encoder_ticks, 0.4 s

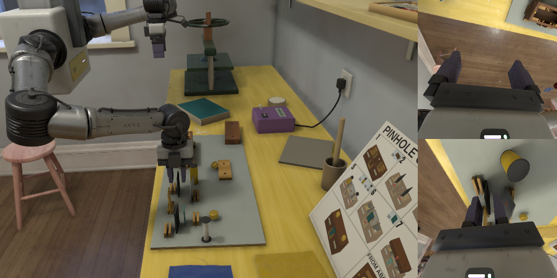R joints 61 75 -76 102 80 -78 -62, 451 -474 70, 0 0 -100, 100 -3 0, 24. L joints 99 17 -79 112 103 -99 97, 394 -9 321, 0 0 -100, 0 -100 0, 94. Torso joints 293. Base. Camera 507 -1302 607, 4 89 -46, 100 -6 -3
2744,2902,1184,3203,2955,1162,1348,24,3176,2238,1147,3317,3223,920,3149,94,293,0,0,2048

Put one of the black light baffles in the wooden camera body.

2745,2901,1185,3202,2958,1159,1346,24,3176,2237,1147,3316,3223,920,3149,94,293,0,0,2048
